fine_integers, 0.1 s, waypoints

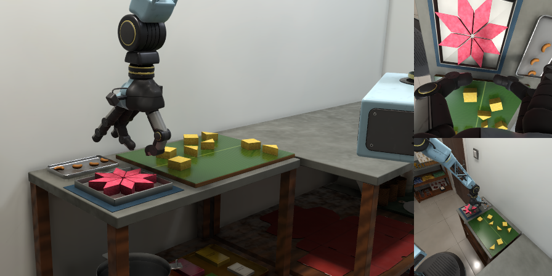R 705 -81 851, 4 -1 -100, 96 -26 4, 41, tips 0 -33 158, 30 124 157, 0 31 161, -30 124 157. Camera 99 906 1174, 39 -89 -24, -91 -41 2
70480,-8088,85076,24683,18883,371,4093,0,-3329,15808,3034,12422,15733,0,3095,16060,-3034,12398,15721

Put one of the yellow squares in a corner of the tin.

71326,-17135,84977,22440,21680,333,4123,0,-3398,15821,3034,12402,15724,0,3107,16051,-3034,12342,15777
